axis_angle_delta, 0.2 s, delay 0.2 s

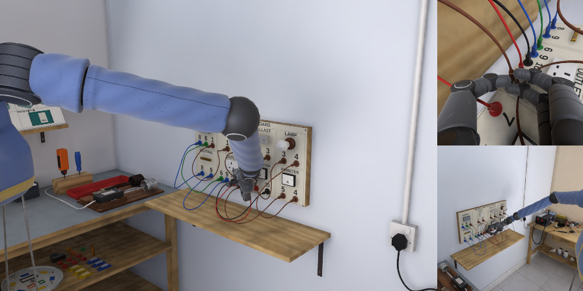R 969 -556 933, 77 35 -54, 40 40 83, 0, tips 0 -10 160, 15 15 162, -15 0 158. Base. Camera -831 -1059 1577, 92 31 -24, 32 -95 -1

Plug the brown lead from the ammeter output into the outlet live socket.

position: 0.2 -0.1 0.0; rotation: -0.28 -0.60 0.75 2.0; gripper: 0.0; thumb: 0.0 1.1 -0.7; index: 0.0 -1.4 -0.7; middle: 0.0 -0.4 -0.2
base: 0.0 0.0 0.0
